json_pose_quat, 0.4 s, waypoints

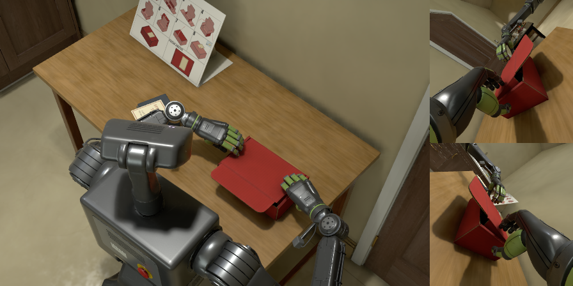R 459 -135 87, 41 45 -80, 13 83 54, 48, tips 15 15 124, 20 78 125, 4 79 125, -12 79 122, -27 81 109. L 475 112 89, 33 -50 -80, 0 85 -52, 47, tips 15 -15 124, 21 -77 125, 4 -78 125, -12 -79 122, -27 -81 109. Base. Camera -356 -499 1497, 47 38 -80, 62 -79 -1
{"right": {"position": [0.459, -0.135, 0.087], "rotation": [0.185, 0.123, 0.939, 0.261], "gripper": 0.048, "thumb": [0.015, 0.015, 0.124], "index": [0.020, 0.078, 0.125], "middle": [0.004, 0.079, 0.125], "ring": [-0.012, 0.079, 0.122], "little": [-0.027, 0.081, 0.109]}, "left": {"position": [0.475, 0.112, 0.089], "rotation": [0.161, -0.045, 0.948, -0.269], "gripper": 0.047, "thumb": [0.015, -0.015, 0.124], "index": [0.021, -0.077, 0.125], "middle": [0.004, -0.078, 0.125], "ring": [-0.012, -0.079, 0.122], "little": [-0.027, -0.081, 0.109]}, "base": [0.000, 0.000, 0.000]}

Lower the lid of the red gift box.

{"right": {"position": [0.459, -0.135, 0.084], "rotation": [0.202, 0.117, 0.936, 0.262], "gripper": 0.047, "thumb": [0.015, 0.016, 0.125], "index": [0.021, 0.076, 0.126]}, "left": {"position": [0.474, 0.112, 0.085], "rotation": [0.175, -0.040, 0.946, -0.270], "index": [0.021, -0.076, 0.125], "little": [-0.028, -0.081, 0.110]}}
